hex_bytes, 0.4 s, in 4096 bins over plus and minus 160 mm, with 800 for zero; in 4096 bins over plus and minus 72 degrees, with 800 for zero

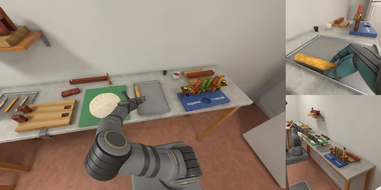R -24 608 483, -16 71 69, 98 0 22, 12, tips 13 21 105, 13 55 105, 5 36 62. Base. Head -10 50. Camera 630, 0 77 64, 100 0 0

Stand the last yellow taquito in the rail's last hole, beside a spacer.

871801792800800800FFF8018047FF8067E97FD8018017D2800800800800800
